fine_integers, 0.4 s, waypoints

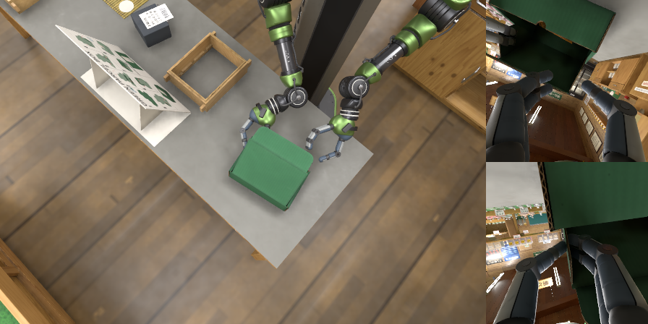R 455 -264 110, 92 -33 -22, 34 94 4, 0, tips 0 -7 145, 12 7 146, -12 7 146. L 460 -38 153, 71 -62 -33, 52 78 -35, 44, tips 0 31 145, 12 -29 147, -12 -30 146. Base. Camera 831 -288 1167, -29 1 -96, -12 99 5
45481,-26379,11049,3418,17619,-2167,0,0,-694,14469,1151,730,14622,-1152,734,14617,45965,-3823,15266,3301,19517,-7293,4372,0,3130,14527,1152,-2949,14685,-1151,-2956,14644,0,0,0

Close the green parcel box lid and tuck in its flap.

45454,-26348,11045,3433,17639,-2160,0,0,956,13534,1151,-658,13941,-1151,-704,13951,44810,-9541,21881,-4161,23074,-9666,4417,0,3122,14532,1152,-2948,14672,-1151,-2967,14672,2,3,0
